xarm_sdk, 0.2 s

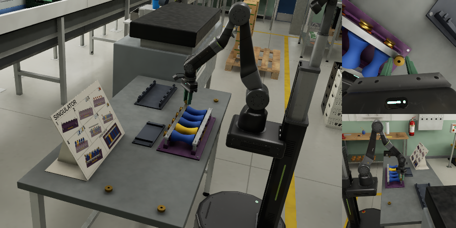R 433 -37 92, 0 0 -100, 66 -75 0, 36. Base. Camera 82 1790 916, 21 -87 -44, -96 -28 9
arm.set_servo_cartesian([433.3, -36.6, 92.4, -180.0, 0.0, 41.6])
arm.set_gripper_position(274)
base.move(0.0, 0.0, 0.0)

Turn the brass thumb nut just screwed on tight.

arm.set_servo_cartesian([433.9, -36.6, 92.6, -179.9, 0.1, 68.1])
